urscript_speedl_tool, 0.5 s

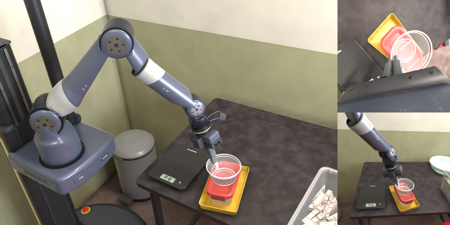R 55 946 1024, 23 96 -15, 64 -26 -72, 4. Camera 1069, -6 58 81, 99 11 0

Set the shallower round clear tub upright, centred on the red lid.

speedl(in_tool([0.001, -0.002, 0.003, -0.01, 0.00, 0.00]), a=5)
rq_move(218)
